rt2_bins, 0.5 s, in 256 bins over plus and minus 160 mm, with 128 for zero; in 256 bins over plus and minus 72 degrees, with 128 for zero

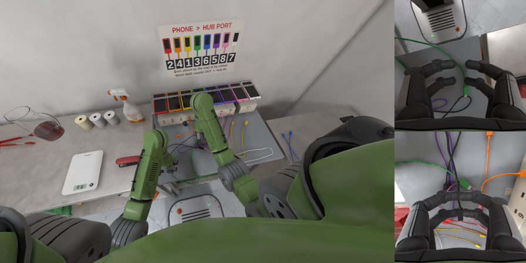R 470 -110 89, -1 0 -100, 100 -3 -1, 0, tips 20 -6 129, 18 4 128, -18 11 129, -18 -11 130. L 325 104 43, -16 5 -99, 26 97 0, 15, tips 18 15 131, 18 -15 130, -18 -15 131, -18 15 131. Base. Camera 100 -14 737, 52 -11 -85, -20 -98 0

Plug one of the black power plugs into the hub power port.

0 143 123 130 128 128 130 255 128 128 128 128 128 128 128 128 128 128 128 128 139 62 127 128 128 132 226 128 128 128 128 128 128 128 128 128 128 128 128 128 128 128
